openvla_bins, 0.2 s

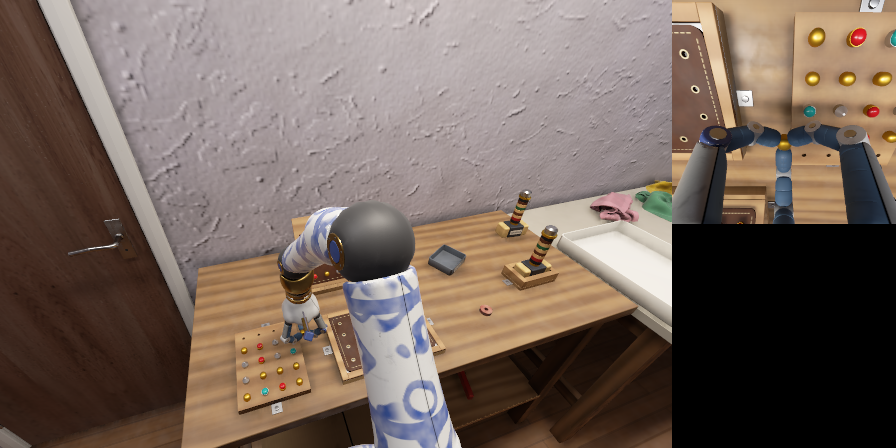R -85 286 774, 0 82 57, -98 -12 18, 11, tips 0 -13 131, 12 6 131, -12 7 131. Base. Camera 730, 0 -82 -57

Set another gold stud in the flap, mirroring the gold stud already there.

159 131 122 128 128 128 0 128 128 128 128 128 128 128 128 128 128 128 128
